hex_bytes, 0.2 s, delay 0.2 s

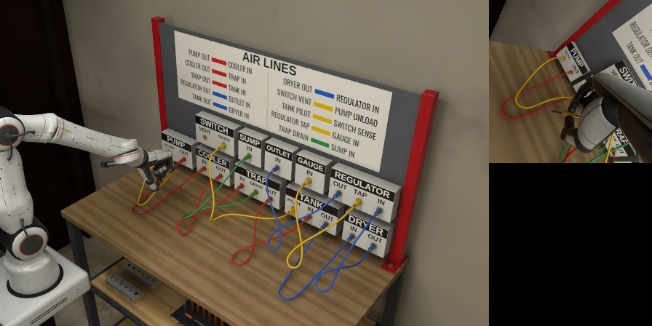R -307 1116 1634, 27 96 7, 20 -12 97, 0, tips 25 51 154, 27 80 156, 9 64 89, -14 61 79, -31 59 72. Base. Camera 1251, 0 53 85, 100 0 0

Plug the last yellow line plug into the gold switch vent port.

7CE8E27B67B583EAB4FEE800800800800800800800800800800800800800800800800800800
